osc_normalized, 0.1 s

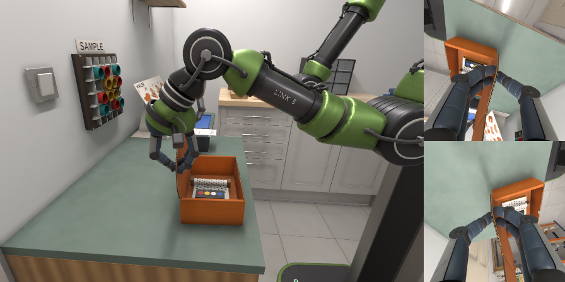R 639 -160 1013, -3 24 -97, -98 20 8, 0, tips 0 -7 145, 12 5 145, -12 8 147. L 640 159 1013, -3 -24 -97, 98 20 -8, 0, tips 0 8 145, 12 -5 145, -12 -8 147. Base. Camera 570 578 1240, -1 -93 -38, -100 -1 3

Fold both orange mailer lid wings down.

[0.000, 0.000, 0.000, 0.000, 0.000, 0.000, 1.00, 0.000, 0.000, 0.000, 0.000, 0.000, 0.000, 0.000, 0.000, 0.000, 0.000, 0.000, 0.000, 0.000, 0.000, 0.000, 1.00, 0.000, 0.000, 0.000, 0.000, 0.000, 0.000, 0.000, 0.000, 0.000, 0.000, 0.000, 0.000]
